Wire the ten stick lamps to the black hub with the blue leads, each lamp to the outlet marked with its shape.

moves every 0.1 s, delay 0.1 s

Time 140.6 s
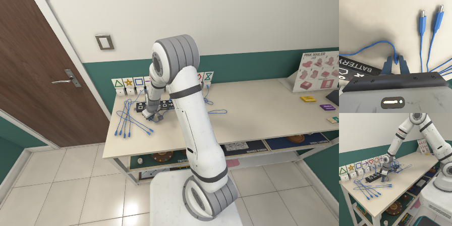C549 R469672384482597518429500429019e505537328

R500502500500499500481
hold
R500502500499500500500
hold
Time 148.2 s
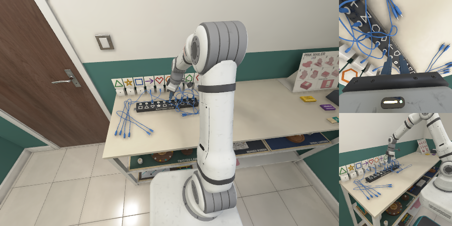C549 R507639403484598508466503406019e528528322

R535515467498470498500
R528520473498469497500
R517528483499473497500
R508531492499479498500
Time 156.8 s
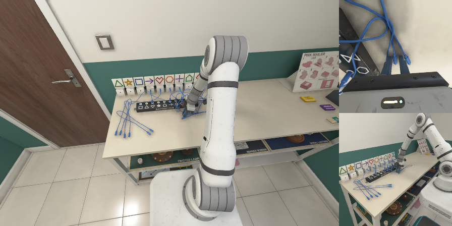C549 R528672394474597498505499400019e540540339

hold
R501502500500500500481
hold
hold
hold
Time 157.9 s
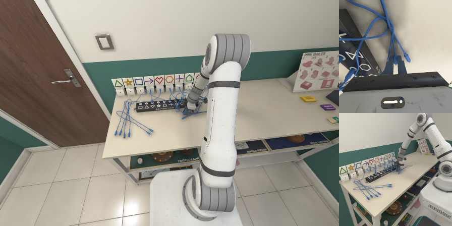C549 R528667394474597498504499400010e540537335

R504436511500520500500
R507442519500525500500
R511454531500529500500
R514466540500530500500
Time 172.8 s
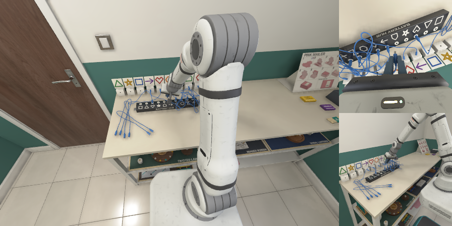C549 R497640412483580558402482497010e524526317

R483526522523494487500
R491535512517496488500
R497532505510497492500
R499522502
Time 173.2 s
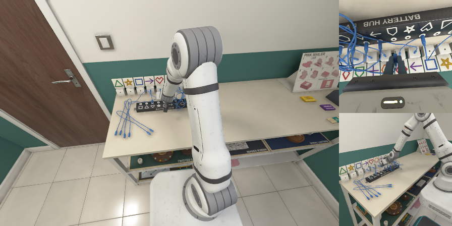C549 R492652418490565575401500487010e515534328

R500510500
hold
hold
hold
R500504500
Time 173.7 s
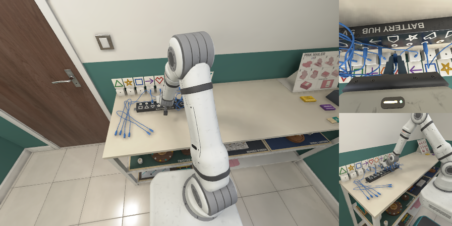C549 R492654419490565576401500487010e514536330

R500509500
R500510500
R500508500
R500506499
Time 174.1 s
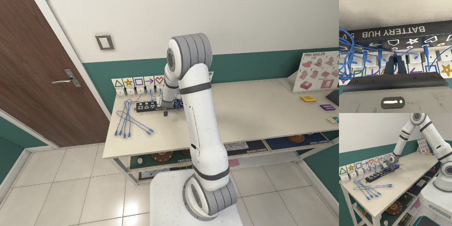C549 R492657419490565576401500487010e514538332

R500507499
R500508500
R500509500499500500500
R500511500498500500500
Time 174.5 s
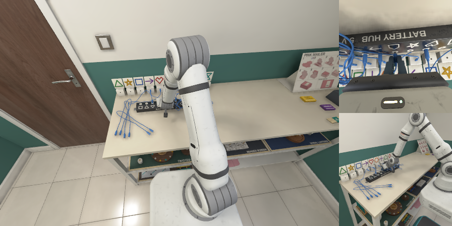C549 R492660419490564576401500487010e513539334

R500514500497500499500
hold
R500510499
hold
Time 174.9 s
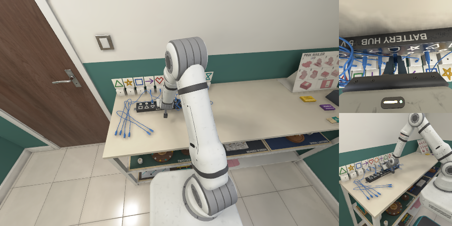C549 R492661419490564576401500487010e512540335

hold
R500505499498500500500
R500500499499500500500
R500499500
hold
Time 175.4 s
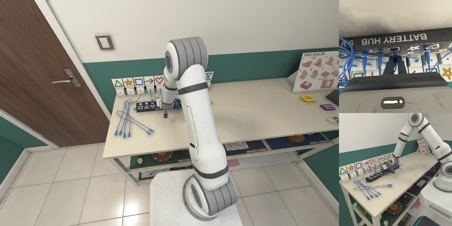C549 R492661419490564576401500487010e513540334

hold
R500499499500500500510
R500499499500500500509
hold
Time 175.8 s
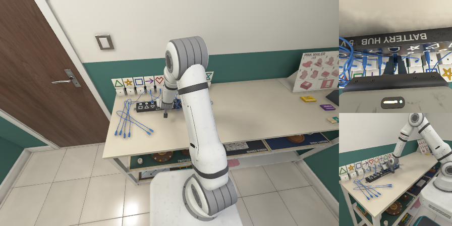C549 R492661419490565575401500487017e513540334

hold
R500496497499501502500
R500488491498503505500
R499483485495508511500
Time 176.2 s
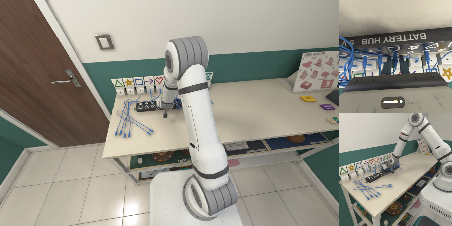C549 R492660418490566575401499488019e514538332

R497486482490513518500
R495492481486517523500
R493496480484518523500
R492498476483519522500
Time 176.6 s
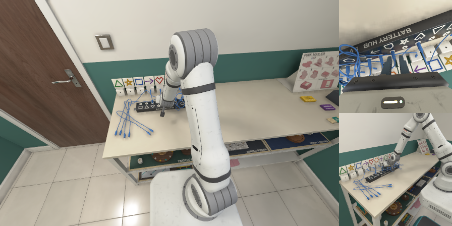C549 R491655411486573567404473508019e516532325

R490498472482520520500
R489498470481522518500
R488499468480522517500
R488500471482519514500
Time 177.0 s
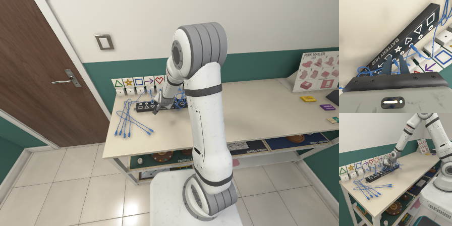C549 R487654400482583552421456543019e517528319

R492500478487514509500
R495500485491511505500
R495500487492509503500
R495500487492509502500
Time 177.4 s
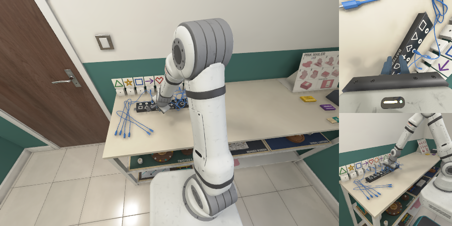C549 R484654391481589541438457565019e517527316

R494499485491511503500
R492500477487517504500
R488500469483522504500
R487501465481526502500
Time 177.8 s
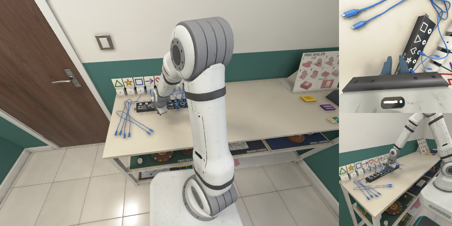C549 R481654383484594530453466581019e515525313

R488502466481528500500
R489503468483529497500
R489503471484529494500
R490504474486530491500
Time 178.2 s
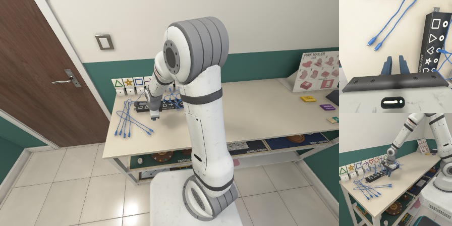C549 R476655370493599511488488599019e511526312

R492505478488530489500
R494507483491530487500
R496510487493529486500
R497515492495526486500
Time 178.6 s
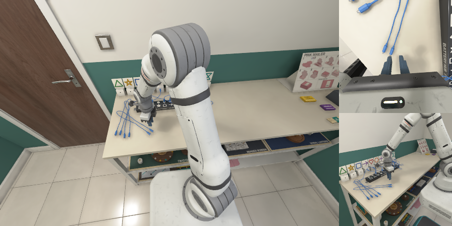C549 R473657362511599495529502596019e503530315

R499517496496520488500
R499512498498511492500
hold
R500500499500501500500
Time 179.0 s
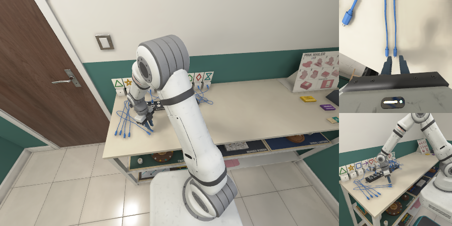C549 R473663360523596487550500586019e497535319

R501500500
hold
R500502500500502500500
R501505499500506500500
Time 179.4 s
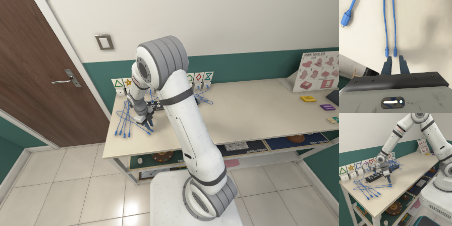C549 R473663360523596486551500586019e498536320

R501512499500507500500
R501517500500507500500
R500518500
R500514500500502500500
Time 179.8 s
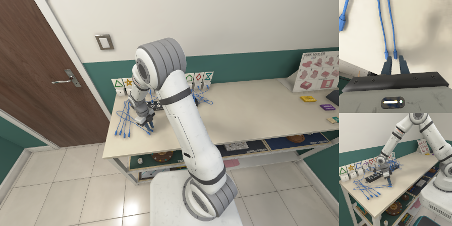C549 R473668360522596484559500581019e496539323

R500510499
R500507500
R500505500
hold
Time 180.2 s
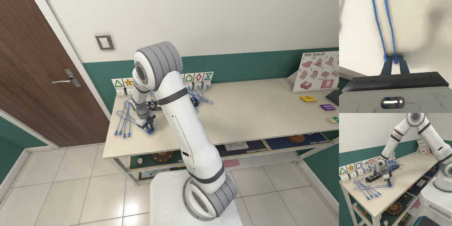C549 R473672360521596484559500581019e495540325

R500503500500500500481
hold
hold
hold
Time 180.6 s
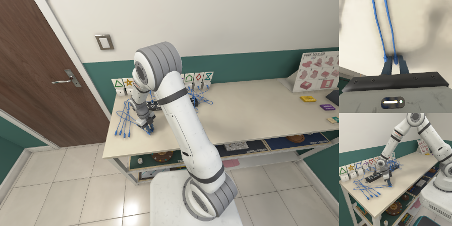C549 R473672360521596484559500581011e495540325

hold
hold
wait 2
R500489501500499500500
R500473501500496500500
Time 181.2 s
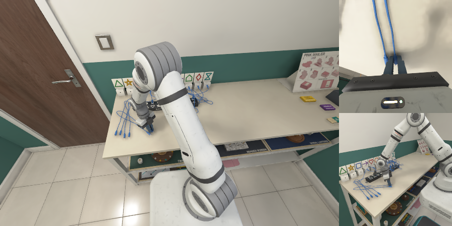C549 R473671360521596484559500581010e495539324

R500453501501491500500
R499442501501485500500
R498439506500480500500
R497441511499476500500
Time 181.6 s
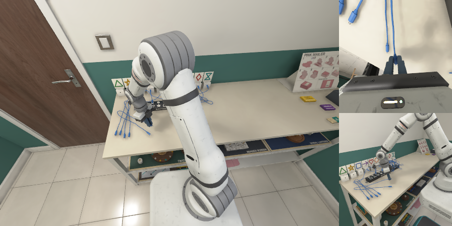C549 R473653360523597488546500589010e500532316

R494447518500473499500
R491453523500471499500
R488463530500469499500
R486471536500469500500
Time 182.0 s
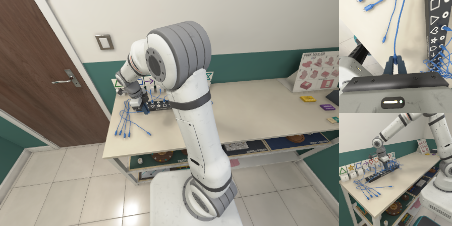C549 R469630370526596499505500600010e505526309

R485479541500469500500
R484485544500469500500
R483492546500469500500
R482497547501469500500
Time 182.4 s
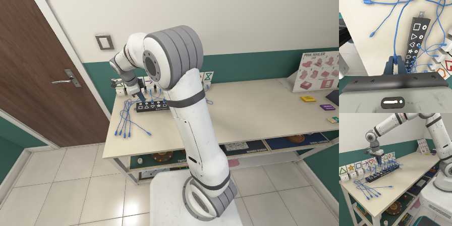C549 R463624387524597509462501593010e502530314

R481502548501469500500
R481506548501470500500
R482513548500470500500
R483518546500469500500
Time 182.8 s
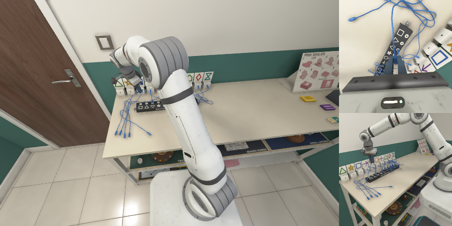C549 R456625404519597518431501573010e498536322

R484524543501469501500
R484530540501470501500
R486537535501470500500
R489543532500471500500
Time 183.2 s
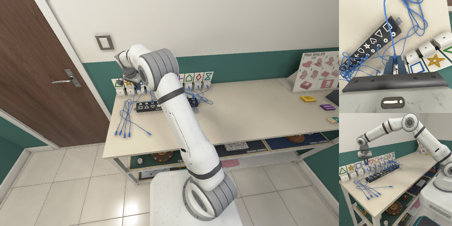C549 R449638422509597524406501533010e493550335

R491549526500472501500
R493552522500473501500
R494549520501476500500
R495542520501481500500
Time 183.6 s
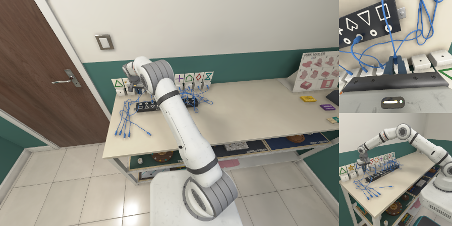C549 R446658432499597525400500497010e491563344

R497525518501489500500
R499510515
R499499508
hold
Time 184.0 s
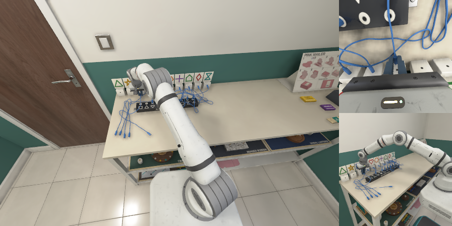C549 R445664438497597526401500487010e490571349

R500500500
R500500500
hold
R499499503
R499499509
